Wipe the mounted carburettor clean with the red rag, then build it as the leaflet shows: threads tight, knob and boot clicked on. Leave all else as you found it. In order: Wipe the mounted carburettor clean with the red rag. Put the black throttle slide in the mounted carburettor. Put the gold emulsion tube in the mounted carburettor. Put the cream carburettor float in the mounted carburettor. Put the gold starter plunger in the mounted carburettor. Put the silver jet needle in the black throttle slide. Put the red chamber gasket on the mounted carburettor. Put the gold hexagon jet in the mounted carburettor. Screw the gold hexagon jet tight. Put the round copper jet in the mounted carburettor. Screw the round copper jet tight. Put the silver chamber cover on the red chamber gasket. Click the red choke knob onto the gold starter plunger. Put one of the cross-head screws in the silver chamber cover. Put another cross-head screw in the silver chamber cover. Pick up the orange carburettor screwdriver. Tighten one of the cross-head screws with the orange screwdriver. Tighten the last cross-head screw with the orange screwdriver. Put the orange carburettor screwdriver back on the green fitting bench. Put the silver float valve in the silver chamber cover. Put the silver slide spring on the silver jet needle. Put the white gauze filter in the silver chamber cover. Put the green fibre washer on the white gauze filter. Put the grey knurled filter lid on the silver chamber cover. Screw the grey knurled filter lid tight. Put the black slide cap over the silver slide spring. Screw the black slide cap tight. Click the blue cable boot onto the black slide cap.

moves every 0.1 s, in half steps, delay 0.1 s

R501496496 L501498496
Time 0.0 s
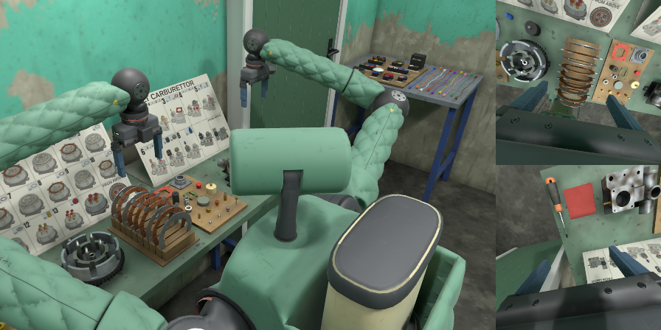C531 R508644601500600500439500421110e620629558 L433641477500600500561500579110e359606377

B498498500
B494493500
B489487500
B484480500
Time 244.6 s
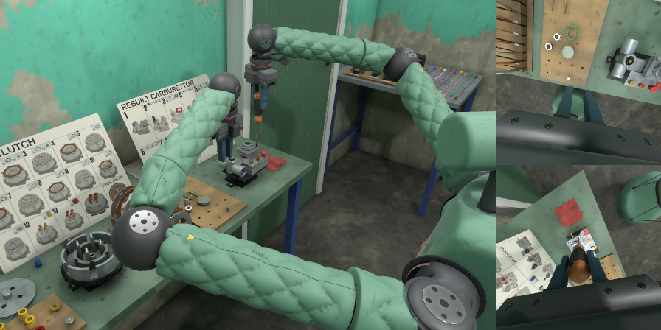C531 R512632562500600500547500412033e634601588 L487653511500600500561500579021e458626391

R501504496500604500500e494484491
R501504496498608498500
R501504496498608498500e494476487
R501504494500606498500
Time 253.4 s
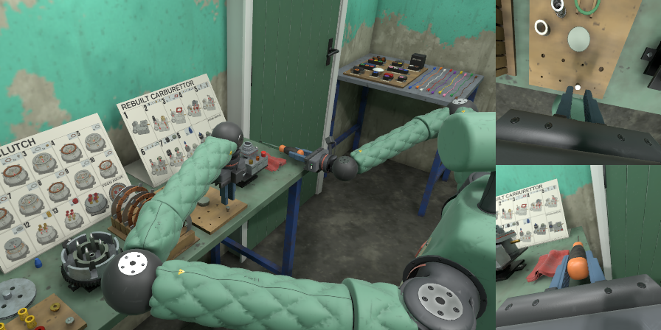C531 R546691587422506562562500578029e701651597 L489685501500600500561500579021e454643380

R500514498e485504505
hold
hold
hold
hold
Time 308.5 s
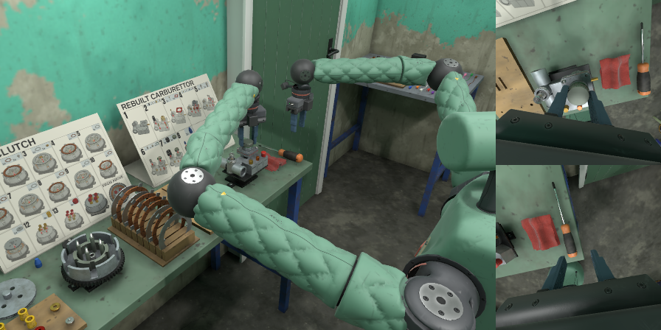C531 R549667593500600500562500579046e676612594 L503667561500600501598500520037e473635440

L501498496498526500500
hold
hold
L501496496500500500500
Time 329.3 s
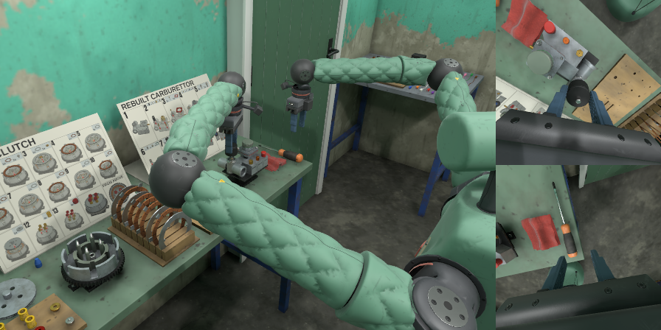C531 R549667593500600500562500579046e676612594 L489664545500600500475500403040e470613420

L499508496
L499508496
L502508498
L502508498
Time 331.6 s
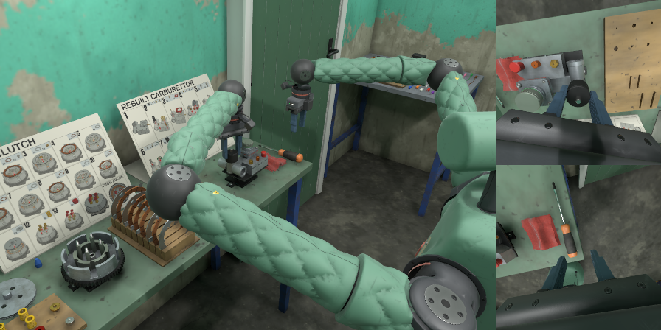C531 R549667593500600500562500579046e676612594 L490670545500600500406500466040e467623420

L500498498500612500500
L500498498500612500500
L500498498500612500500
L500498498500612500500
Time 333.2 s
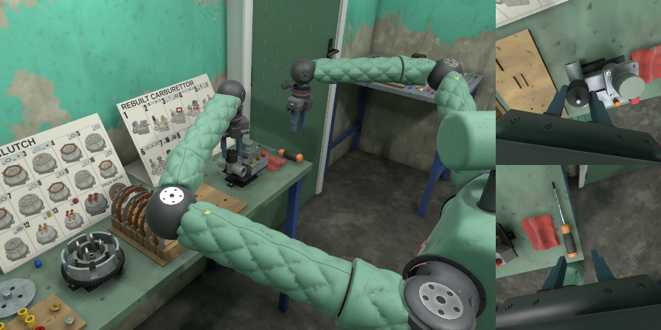C531 R549667593500600500562500579046e676612594 L490671545500600500598500519040e465637423

L499498496500536500500
L499498496500508500500
hold
hold
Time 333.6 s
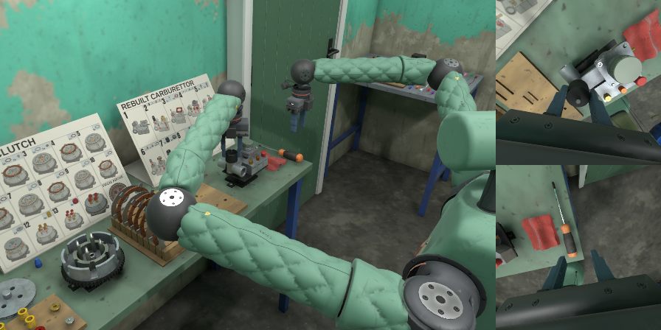C531 R549667593500600500562500579046e676612594 L490671545500600500600500502040e465637423

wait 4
L499498496500500500510
L499498496500500500508
hold
hold
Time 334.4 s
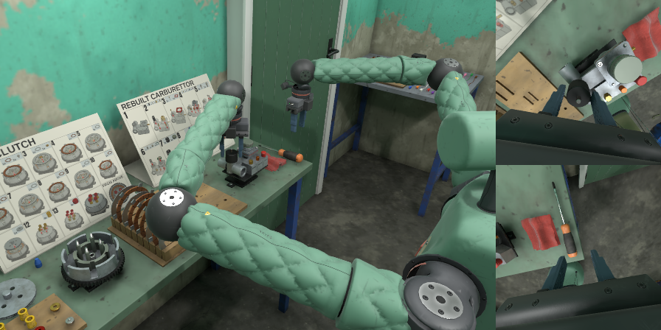C531 R549667593500600500562500579046e676612595 L489671545500600500600500502048e464638423

L502496498500478500500
L504496497500438502500
L504496497500406502500
L502496498500394500500
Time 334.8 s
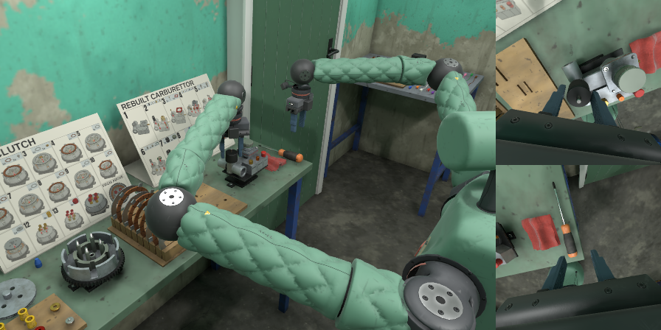C531 R549667593500600500562500579046e676612594 L490671545499600500591500542048e465636423

L500496498500390500500
L499498496500390500500
L501496496502390500500e503494508
L502496498502390500500
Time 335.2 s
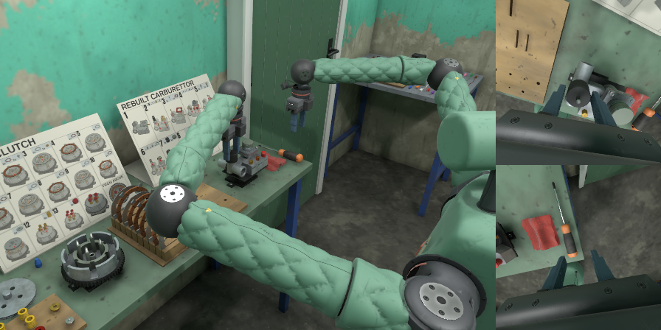C531 R549667593500600500562500579046e676612595 L490671545500600500532500595048e465634422

L502496498500388500500
L500498498500390500500e505494507
L500496498502392500500
L499496496502388500500
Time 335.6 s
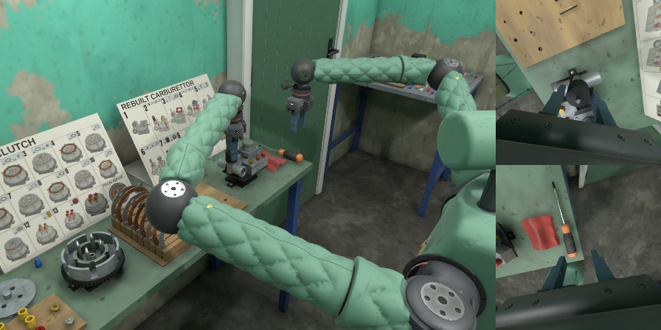C531 R549667593500600500562500579046e676612595 L490670545500600500451500587048e465631422

L501498496500390500500e505492507
L501498496500390500500
L502496498500390500500
L500496498500388500500e508486509
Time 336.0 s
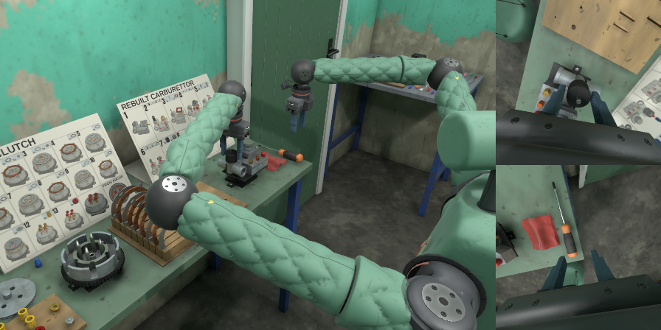C531 R549667593500600500562500579046e676612595 L490671545500600500403500522048e466627421

L500496498500388500500
L499496496502390500500
L502496498502392500500
L501496496500390500500
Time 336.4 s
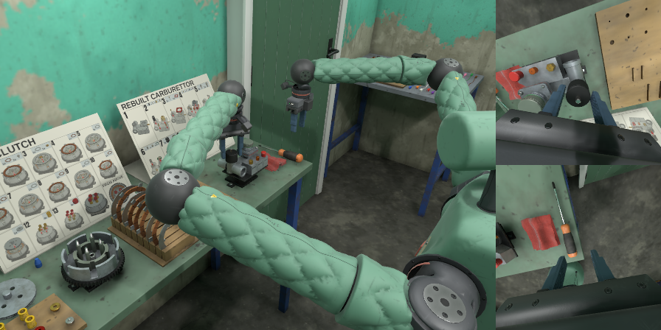C531 R549667593500600500562500579046e676612595 L490671545500600500418500442048e467623420

L502498498500390500500
L500496498500390500500e510482510
L499496496500390500500
L502496498500392500500
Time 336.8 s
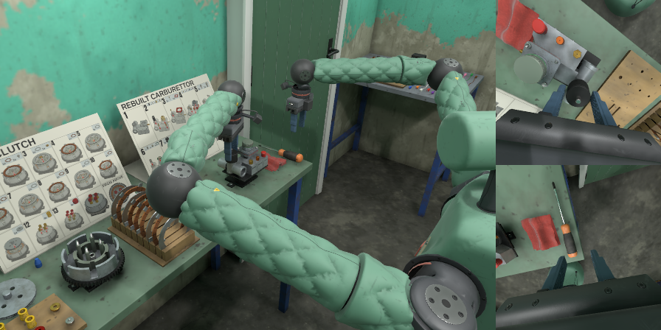C531 R549667593500600500562500579046e676612595 L489671545500600500487500401048e468618420

L502498498500390500500
L502496498500400500460
L499496496500440500460
L499496496500482500460
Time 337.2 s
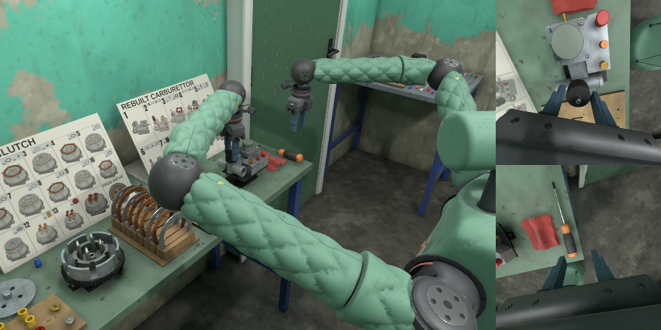C531 R549667593500600500562500579046e676612595 L490670545500600500552500414042e469614420

L499498496500498500460
L502498498500500500490
L502498498500500500490
L502498498500500500490
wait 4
L501498496500524500500
L501498496500550500500
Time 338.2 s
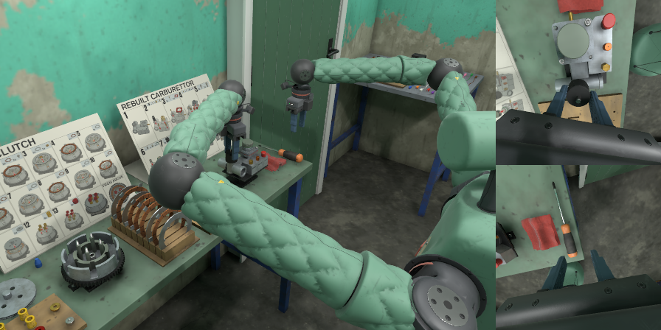C531 R549667593500600500562500579046e676612595 L490670545500600500551500414040e469614420

L501498496500578500500e498522513
L502498498500602500500
L502498498500610500500
L501498496500612500500
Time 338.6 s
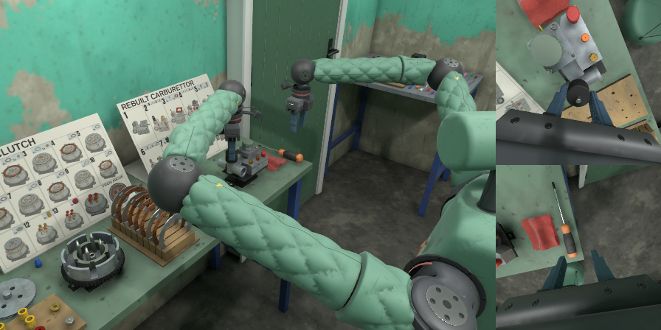C531 R549667593500600500562500579046e676612594 L490670545500600500491500400040e468618420

L501498496500614500500
L501498496500614500500
L501498496500614500500
L501498496500612500500e498528514
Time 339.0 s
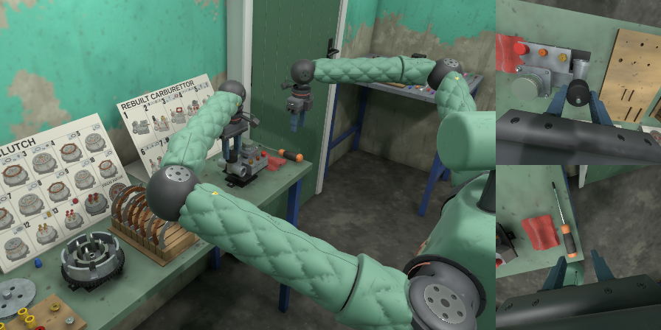C531 R549667593500600500562500579046e676612594 L490671545500600500419500441040e467624421

L501498496500612500500
L501498496500610500500
L499498496500610500500
L499498496500614500500
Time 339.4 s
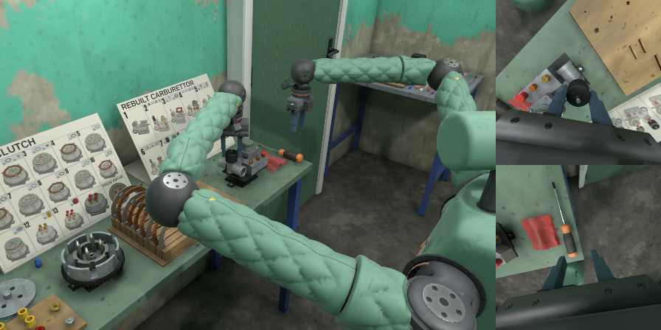C531 R549667593500600500562500579046e676612594 L490671545500600500402500520040e466628421

L499498496500612500500e500524512
L499498496500610500500
L499498496500612500500
L499498496500610500500
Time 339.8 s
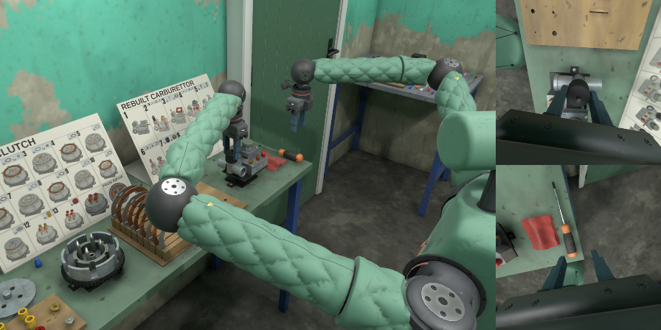C531 R549667593500600500562500579046e676612594 L490671545500600500449500586040e465632422

L499498496500614500500
L499498496500612500500e502518514
L499498496500610500500
L499498496500612502500
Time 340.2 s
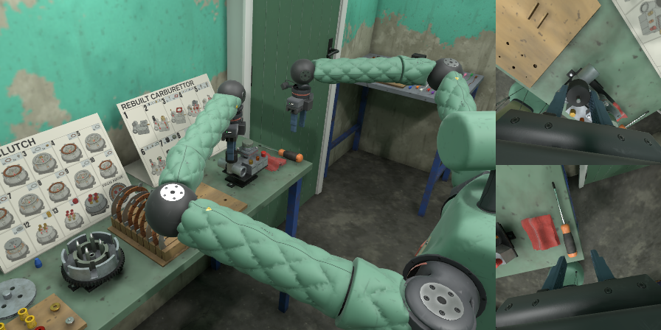C531 R549667593500600500562500579046e676612594 L490671545500600500530500595040e465634422

L499498496500612502500
L499498496500612500500
L499500496500612500500
L499500496500602500500
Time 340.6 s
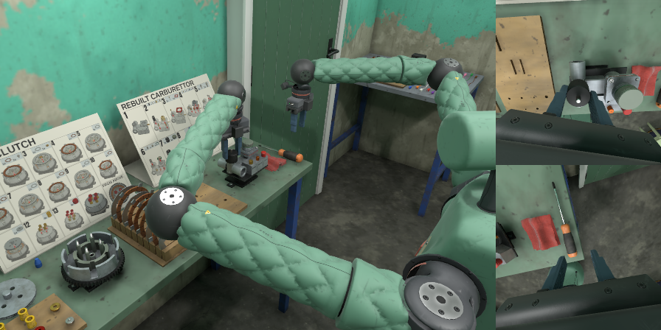C531 R549667593500600500562500579046e676612595 L490671545500600500591500542040e464638423

L500498498500568500500
hold
hold
hold
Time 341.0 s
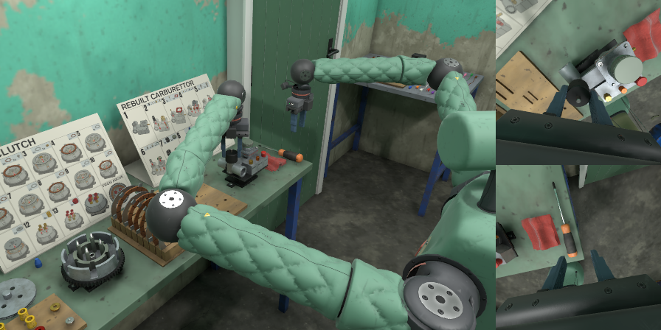C531 R549667593500600500562500579046e676612595 L490671545500600500600500503040e464639423

L499498496500500500510
L499498496500500500508
hold
L502498498
L502498498500474500500e506494513
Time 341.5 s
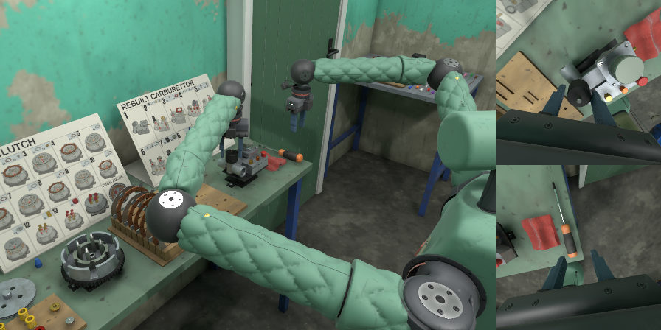C531 R549667593500600500562500579046e676612595 L489671545500600500600500503048e464639423

L502496498500430500500
L502494498500400502500
L502496498500392500500
L502498498502390500500
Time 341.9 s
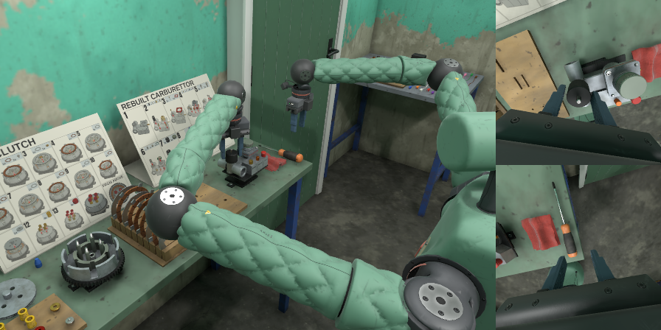C531 R549667593500600500562500579046e676612594 L490671545500600500584501554048e465636423

L499498496502388500500
L499496496500390500500
L502496498500390500500
L502496498500388500500
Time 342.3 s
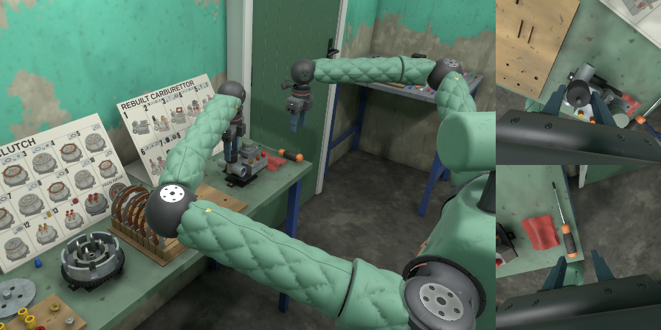C531 R549667593500600500562500579046e676612594 L490671545500600500517500599048e465634422

L502496498500388500500e505490507
L499496496502390500500
L499496496502390500500
L499498496500390500500
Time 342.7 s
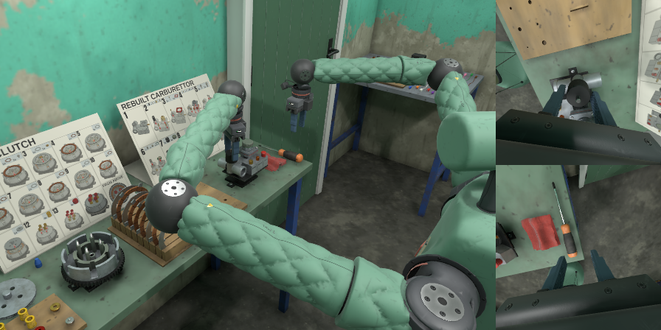C531 R549667593500600500562500579046e676612594 L490671545500600500438500578048e465630421

L502498498500390500500
L502496498500390500500e508484511
L502496498500390500500
L502496498500392500500
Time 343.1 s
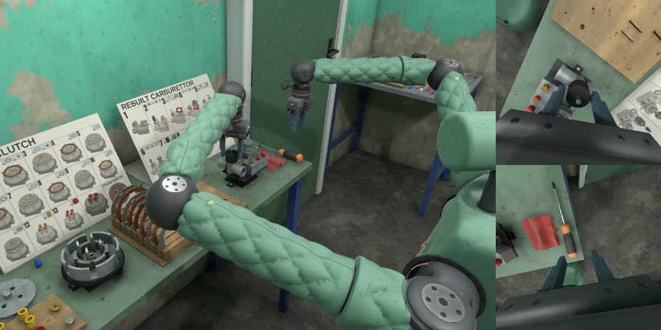C531 R549667593500600500562500579046e676612594 L490671545500600500400500508048e466626421

L499498496500388500500
L499496496502388500500
L500496498500388500500
L502498498500388500500
